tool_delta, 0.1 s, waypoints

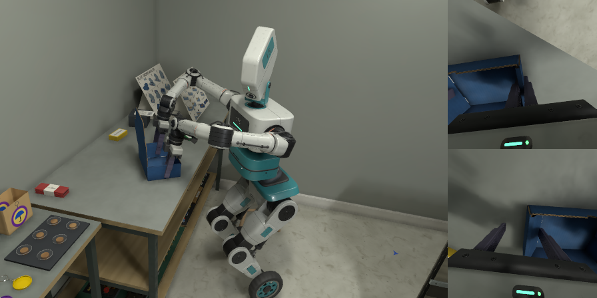R -279 826 1541, -18 98 -10, 32 -3 -95, 91. L -192 839 1314, -20 98 -8, 38 0 -92, 9. Base. Camera 1663, 4 46 89, 100 -9 0

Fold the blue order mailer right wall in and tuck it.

R496499504502500492499 L503500511501501500491 B500500500
